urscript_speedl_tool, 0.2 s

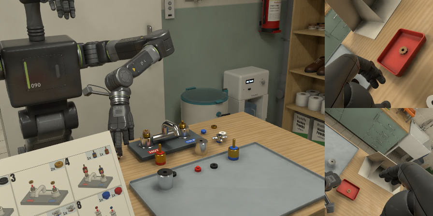R -282 62 1002, 0 100 0, 47 0 -88, 96, tips 15 -12 123, 21 106 124, 4 106 125, -13 107 122, -28 104 102. L -157 472 933, 0 100 -1, -8 1 100, 30, tips 15 -24 124, 24 -69 125, 6 -69 125, -10 -40 66, -22 -39 59. Camera 1402, -1 34 94, 100 4 0

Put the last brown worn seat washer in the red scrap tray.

speedl(in_tool([0.000, 0.000, 0.000, 0.00, 0.00, 0.00]), a=5) # right
rq_move(0) # right
set_thumb([0.000, 0.000, 0.000]) # right
set_index([0.000, 0.000, 0.000]) # right
set_middle([0.000, 0.000, 0.000]) # right
set_ring([0.000, 0.000, 0.000]) # right
set_little([0.000, 0.000, 0.000]) # right
speedl(in_tool([-0.132, 0.185, -0.031, -0.02, -0.02, -0.43]), a=5) # left
rq_move(175) # left
set_thumb([0.000, 0.000, 0.000]) # left
set_index([0.000, 0.000, 0.000]) # left
set_middle([0.000, 0.000, 0.000]) # left
set_ring([0.000, 0.000, 0.000]) # left
set_little([0.000, 0.000, 0.000]) # left
